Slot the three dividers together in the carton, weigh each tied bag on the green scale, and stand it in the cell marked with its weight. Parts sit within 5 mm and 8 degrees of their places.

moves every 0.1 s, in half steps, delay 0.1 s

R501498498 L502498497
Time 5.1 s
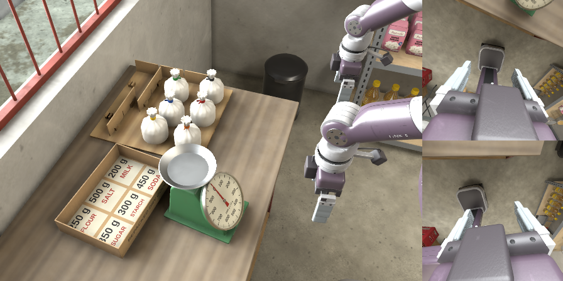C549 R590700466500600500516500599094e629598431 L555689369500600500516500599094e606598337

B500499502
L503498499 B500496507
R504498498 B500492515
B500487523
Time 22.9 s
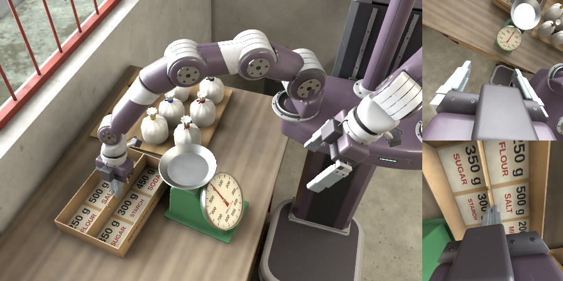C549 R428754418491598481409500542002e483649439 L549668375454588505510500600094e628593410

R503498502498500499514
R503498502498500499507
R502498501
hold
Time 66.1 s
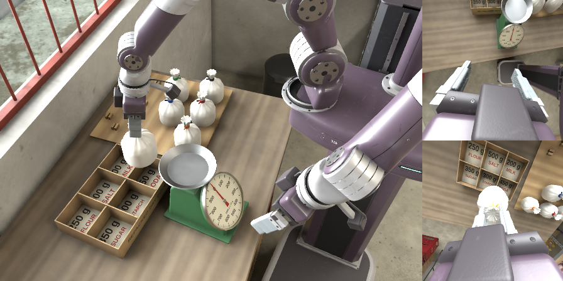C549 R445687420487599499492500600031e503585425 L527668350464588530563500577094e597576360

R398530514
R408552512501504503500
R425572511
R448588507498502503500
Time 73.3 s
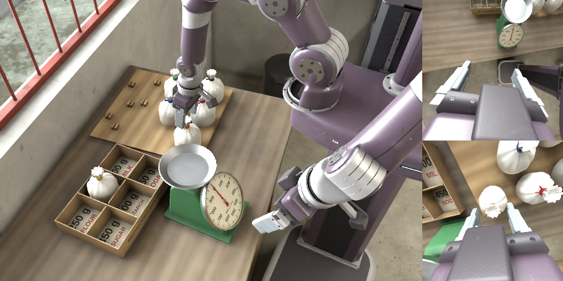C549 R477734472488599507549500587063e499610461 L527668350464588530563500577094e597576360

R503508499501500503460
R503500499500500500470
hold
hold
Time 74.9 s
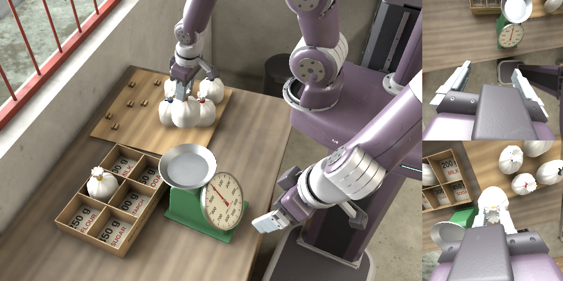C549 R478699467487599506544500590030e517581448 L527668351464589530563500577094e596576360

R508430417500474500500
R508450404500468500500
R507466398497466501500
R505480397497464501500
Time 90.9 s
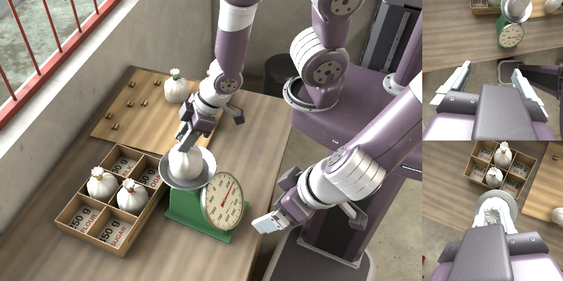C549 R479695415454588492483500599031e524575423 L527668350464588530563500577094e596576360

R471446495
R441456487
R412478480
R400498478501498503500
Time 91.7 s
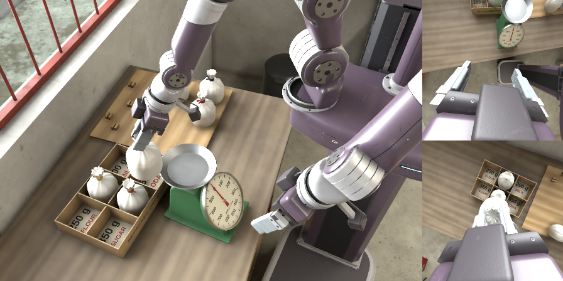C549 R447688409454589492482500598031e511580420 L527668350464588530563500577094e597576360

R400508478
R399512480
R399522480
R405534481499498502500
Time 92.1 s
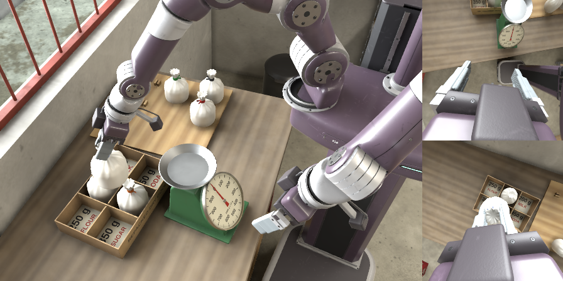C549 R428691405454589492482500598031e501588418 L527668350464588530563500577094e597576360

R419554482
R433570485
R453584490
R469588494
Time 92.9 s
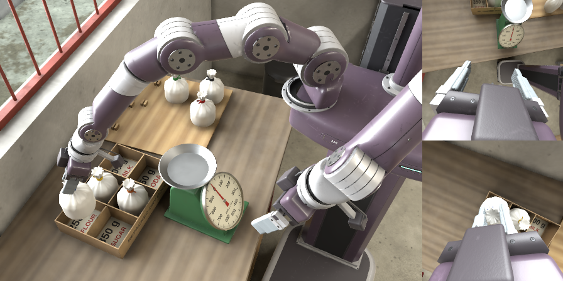C549 R405721400454589491482500598031e482622415 L527668350464588530563500577094e597576360

hold
hold
R501514503
R498532503
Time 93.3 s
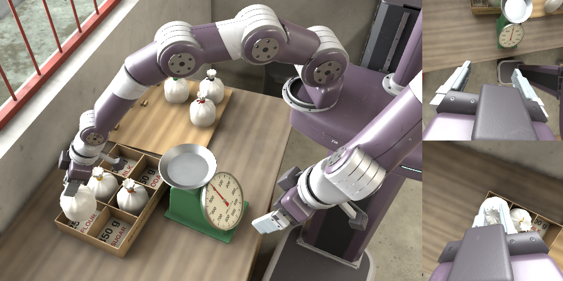C549 R405721400454588491481500598031e482623415 L527668350464588530563500577094e597576360

R499546502
R502548501
R504544500
R503536502
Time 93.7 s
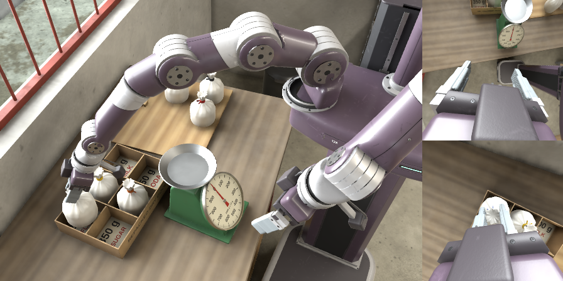C549 R404732400454588491482500598031e480633414 L527668350464588530563500577094e597576360

R503526502
R504518500
R504508500
R502500501500500500523
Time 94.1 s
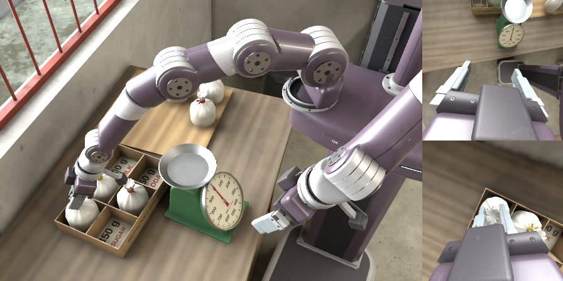C549 R404737400454588491482500598031e480637414 L527668350464588530563500577094e597576360

hold
R504496500
R504496500
hold
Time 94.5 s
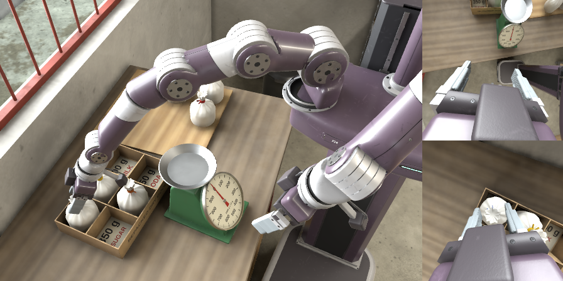C549 R404737400454588491482500598054e480638414 L527668350464588530563500577094e597576360

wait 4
R503496502
hold
hold
hold
R504470500
R509444505
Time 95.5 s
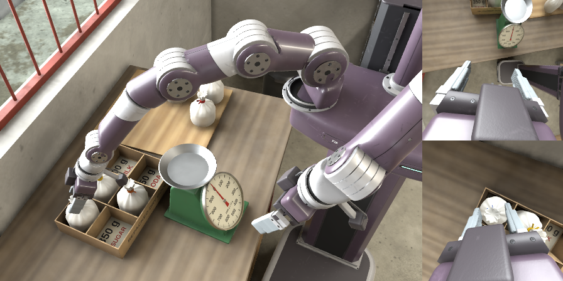C549 R404738400454588491482500598054e480637414 L527668350464588530563500577094e597576360

R525434528501504498500
R546446553500510496500
R563466575501514494500
R573484587500516491503
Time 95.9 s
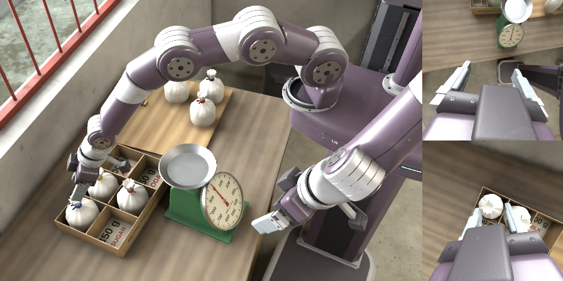C549 R410726407455589494486500599054e483620419 L527668350464588530563500577094e597576360

R577494592501516489500
R577494592501518489500
R577494592501520489500
R578494594500520488500
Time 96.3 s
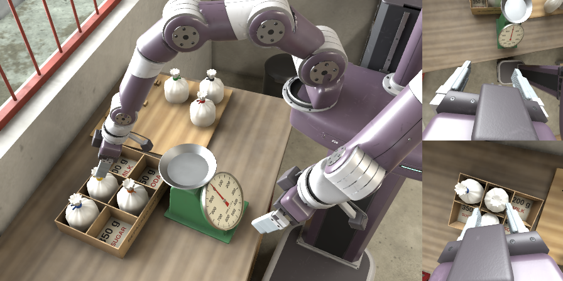C549 R424724423459591498496500600057e486613426 L527668350464588530563500577094e597576360

R579494595499522490500e530476553 Le498502499
R578494597499524490500e532480553
R578492597499524490500e531482554
R578492597499526490503e530482556
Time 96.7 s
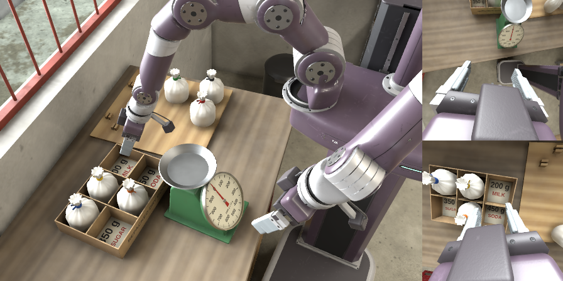C549 R441723444467594505514500599057e493606439 L527668350464588530563500577094e597576360

R578494597499528490500e529484558
R579494595498528492500e531486559
R581494596496530491500e535486561
R580494598496530491500e536488562
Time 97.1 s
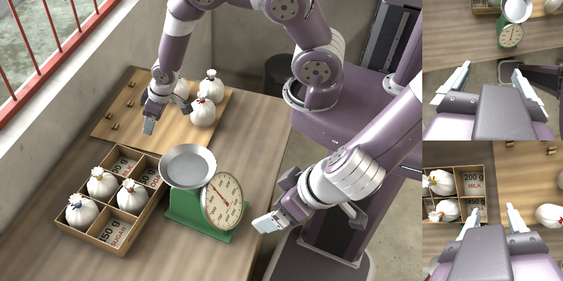C549 R457722462474596509533500594060e500602450 L527668350464588530563500577094e597576360

R583494597496532491500e535488564
R584494596496534491500e533488564 Le497500501
R584494596495534493500
R585494594495534493503
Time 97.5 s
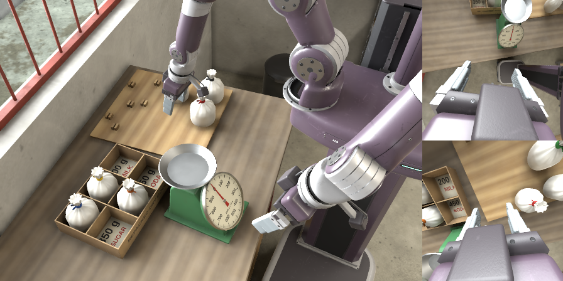C549 R473721481482598511554501584060e508600462 L527668350464588530563500577094e596576360

R581494592495534493500
R578502585495532493500
R557518562497524494500
R533532535500514496500
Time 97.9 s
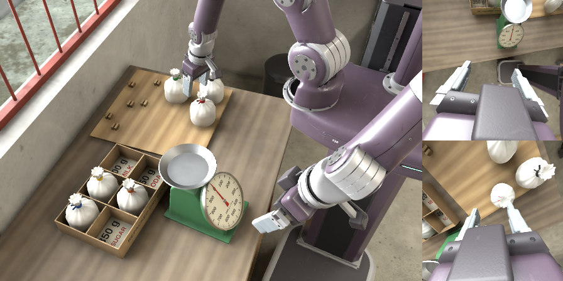C549 R488721499488599510572502569063e515601473 L527668350464588530563500577094e596576360

R515524513
R505508503
hold
R503498499500500500500
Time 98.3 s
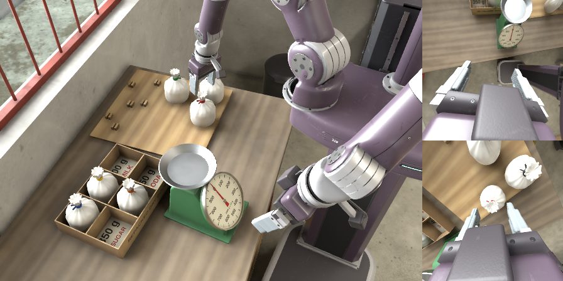C549 R490725502490599510575500567063e515604475 L527668351464588530563500577094e596576360

hold
hold
hold
R503498499
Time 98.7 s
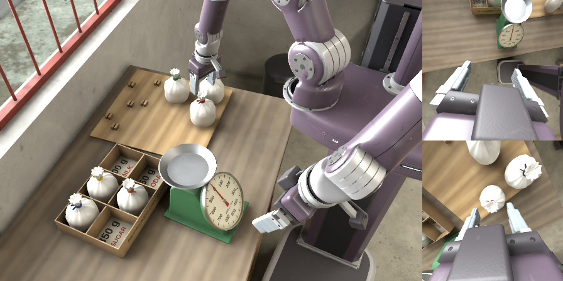C549 R490725502490599510575500567063e515604475 L527668351464588530563500577094e596576360

R501510498
R499534497500498500500
R498548499
R499548497
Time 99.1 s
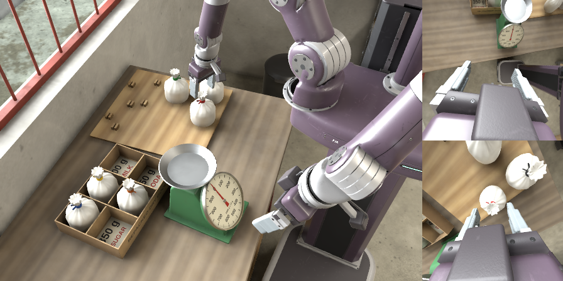C549 R490731502491599510574500567063e513609477 L527668350464588530563500577094e596576360

R501534498500500500460
R503516499502500501460
R503504499502500501460
R503498499500500500470
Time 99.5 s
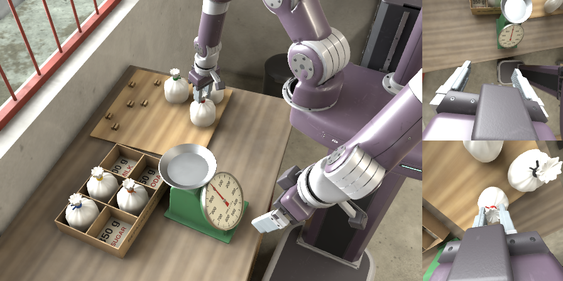C549 R490736502491599511574500567030e512614478 L527668351464588530563500577094e596576360

hold
R501498498
hold
hold
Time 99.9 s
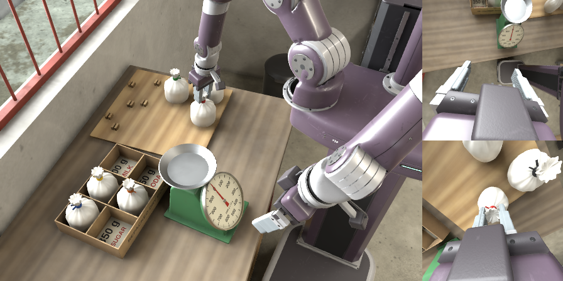C549 R490736502491599510574500567030e512614478 L527668350464588530563500577094e596576360

hold
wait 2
R499500497
hold
hold
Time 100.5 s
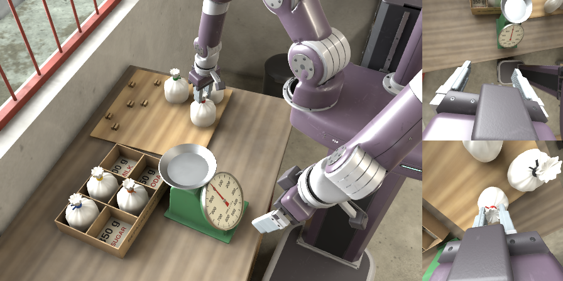C549 R490736502491599511574499567030e512614478 L527668350464588530563500577094e596576360

R498472495
R499440493499498502500
R498410487
R500398475500494500500
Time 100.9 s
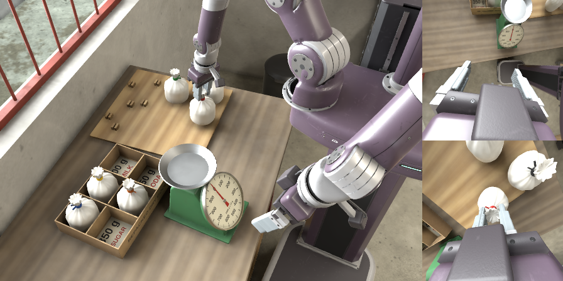C549 R489731501491599510574500568030e513609476 L527668351464589529563500577094e596576360

R500398456500490500500
R495406440500486500500
R492422424500480500500
R489434413500476500500
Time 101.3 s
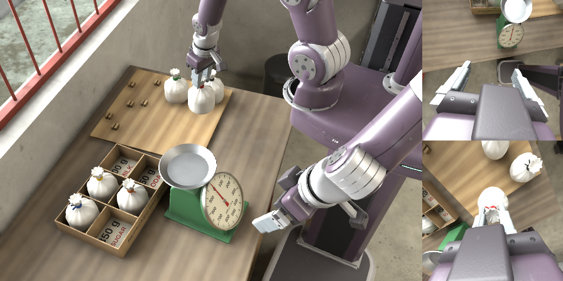C549 R489709491490599510568500573030e518588462 L527668350464588530563500577094e596576360

R490444405500474500500
R490450400499470502500
R492454397497468501500
R494454398498466499500
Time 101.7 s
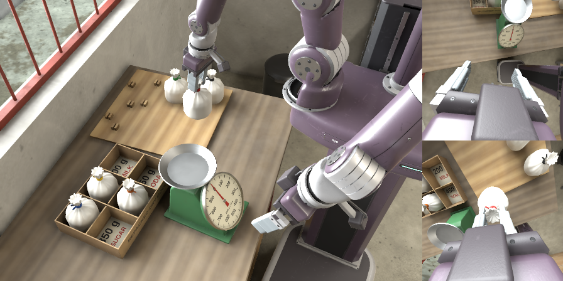C549 R486698471487599508552500585030e522578448 L527668350464589530563500577094e596576360

R493452399500464500500
R490454400499464502500
R492454401497462501500
R491454403500462500500
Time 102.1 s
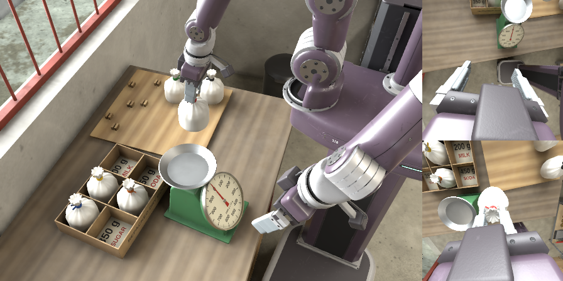C549 R484691452487599505532500595030e526573438 L527668350464588530563500577094e596576360

R491456406500462500500
R494458405499462502500
R492468404497462501500
R493484407497464501500
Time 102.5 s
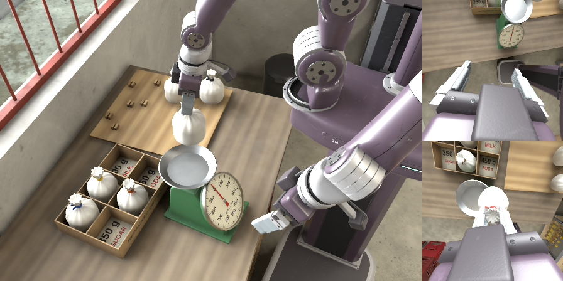C549 R482681430486599501502499600030e532568428 L527668350464588530563500577094e596576360

R494524425497472501500
R496560447499480502500
R498564471
R501548489500496500500
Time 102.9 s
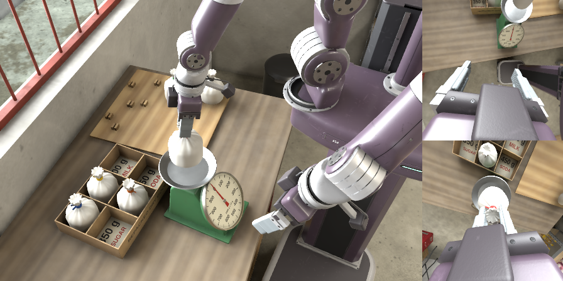C549 R480689416486599498484500599030e524574423 L527668350464588530563500577094e596576360

R504532500
R506522501
R506510501
R504504500500500500526
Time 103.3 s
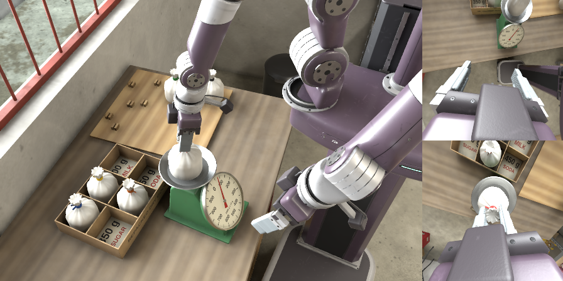C549 R480696415486599498483500599030e520577422 L527668350464588530563500577094e596576360

hold
R502498501
hold
R504496500
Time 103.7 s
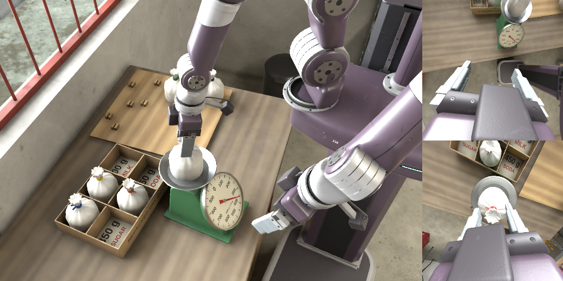C549 R480696415486599498483500599056e520577422 L527668350464588530563500577094e596576360

R506496501
hold
hold
R502498501
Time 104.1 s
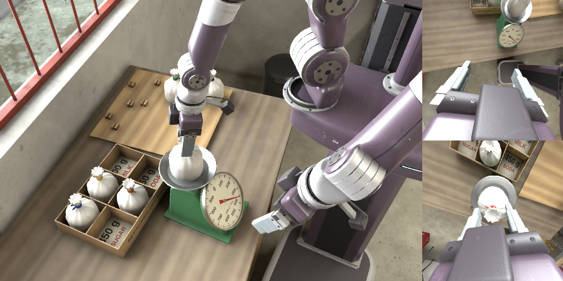C549 R481696415486599498483500599056e520577422 L527668350464588530563500577094e596576360

hold
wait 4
R505498503
hold
hold
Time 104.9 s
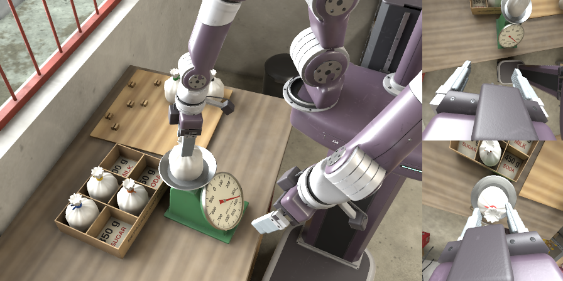C549 R481696416486599498483500599056e520577422 L527668350464588530563500577094e596576360

hold
R502498501500500500460
R502498501500500500460
R503498502500500500465
hold
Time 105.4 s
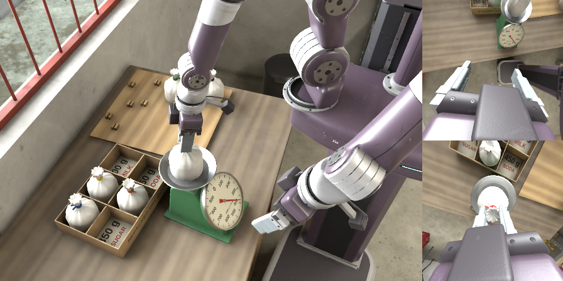C549 R481696416486599498483500599030e520577422 L527668350464588530563500577094e596576360

R504484500
R504460500
R488444493500498500500
R463446479499494502500
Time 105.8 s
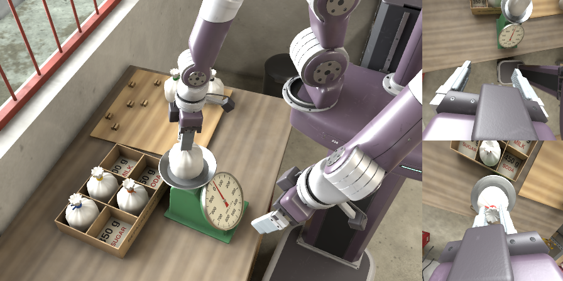C549 R481691415486599498483500599030e524573423 L527668350464588530563500577094e596576360

R436462466499492502500
R416484457499492502500
R408496452499492502500
R406502451499492502500
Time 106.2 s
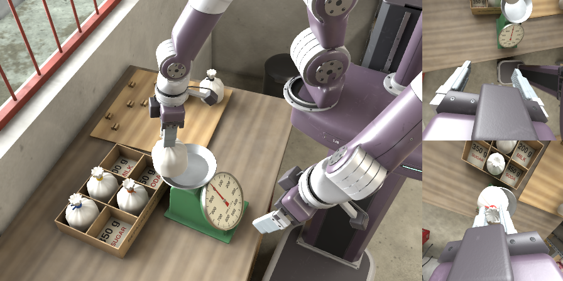C549 R469686409487599497478500598030e519575420 L527668350464588529563500577094e596576360

R409504453499494502500
R412510453498494503500
R415524454
R421540457498496503500
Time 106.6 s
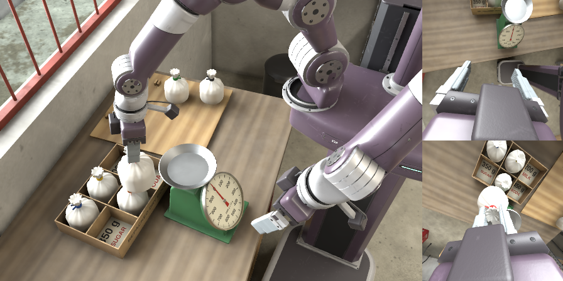C549 R446689398487599496473500596030e502587413 L527668350464588529563500577094e597576360

R431560463499496502500
R445576471
R464588482
R480594491
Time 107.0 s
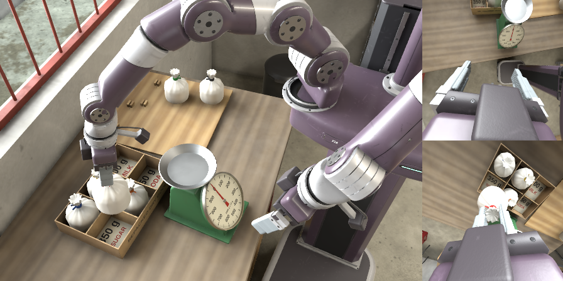C549 R433701391488599496471500596030e493600409 L527668350464588530563500577094e597576360

R493584496
R501564498499498502500
R503538502
R505514503
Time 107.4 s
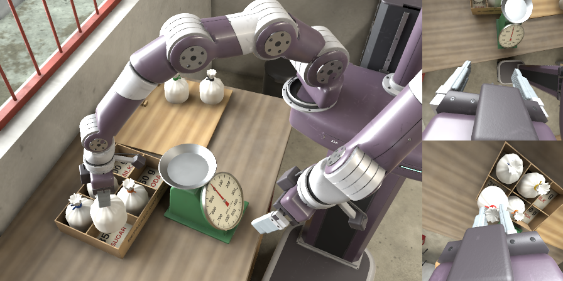C549 R430720389487599496470500595030e486616407 L527668350464588530563500577094e597576360

hold
hold
hold
R499512502
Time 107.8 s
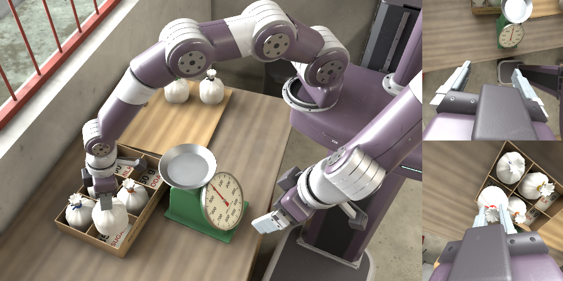C549 R430721390487599495470500595030e486616407 L527668350464588530563500577094e597576360

R496530502
R499546502
R499548502
R503544502
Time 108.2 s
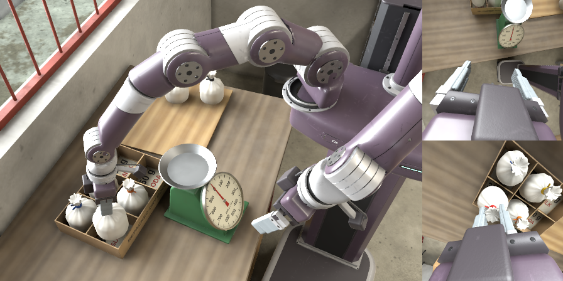C549 R429731390487599496470500595030e484624407 L527668350464588530563500577094e597576360

R503536502
R504526500
R504518500
R502506501
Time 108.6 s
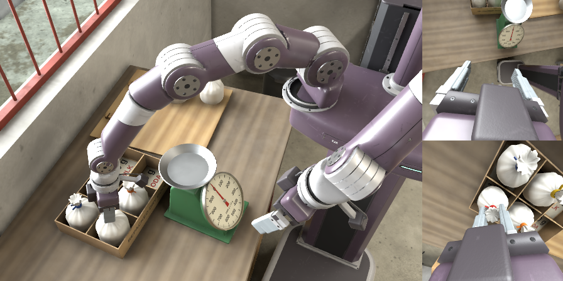C549 R429738390487599495470500595030e483630407 L527668350464588530563500577094e597576360

R502500501502500501524
hold
R504496500
hold
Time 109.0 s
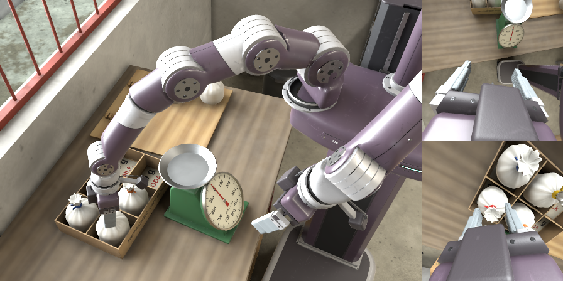C549 R429738390487599496470500595054e483631406 L527668350464588530563500577094e597576360

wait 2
R503470502
R505444507499502502500
R512436536499508502500
R521448569498514499500
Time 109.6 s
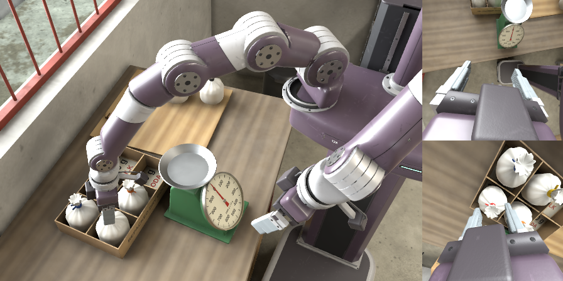C549 R429733390486599496471500596054e484625407 L527668350464588530563500577094e597576360

R526466595499518497500
R530484609501522498503
R532492614501526498500
R532492614501526498500
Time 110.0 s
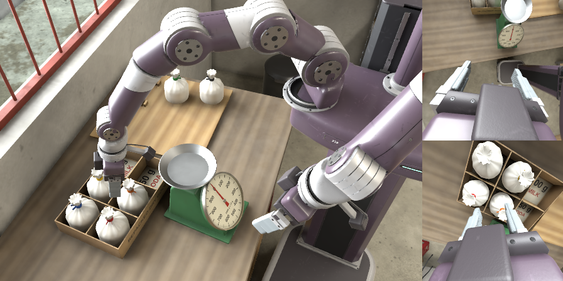C549 R435725411486599497485501599057e486613420 L527668350464588530563500577094e596576360

R532492614501526498500
R532494614502528501500
R532494614502530501500
R532494614501530498500
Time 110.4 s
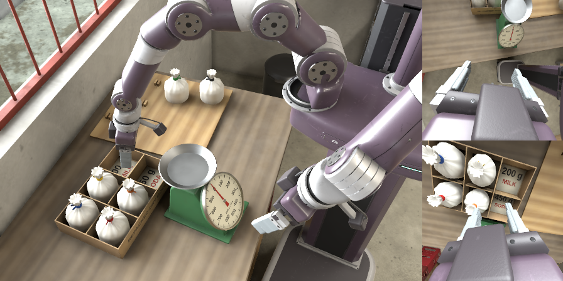C549 R440724431486599500502501600057e488610431 L527668350464588530563500577094e597576360

R534494615501530498500
R534492615501530498503
R534492615503530499500
R532494614502530501500
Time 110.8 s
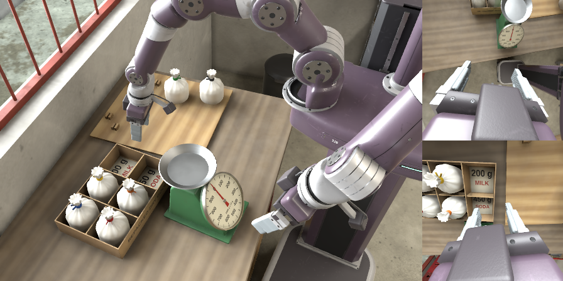C549 R446723455486599502523501597057e491607445 L527668350464588530563500577094e596576360

R532494614500530500500
R534494615501530498500
R533492617503528499500
R531492616503528499500
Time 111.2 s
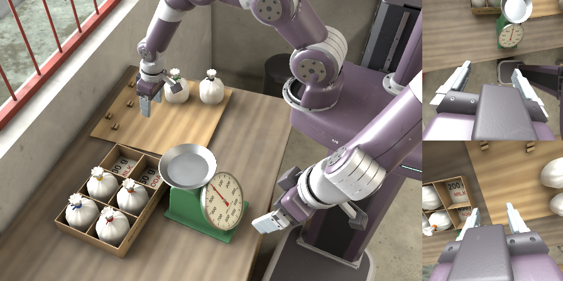C549 R453722482488599505546501589060e497608462 L527668350464588530563500577094e597576360

R535494614501528498500
R533492613502526501500
R532492614502524501500
R532492614503524499503
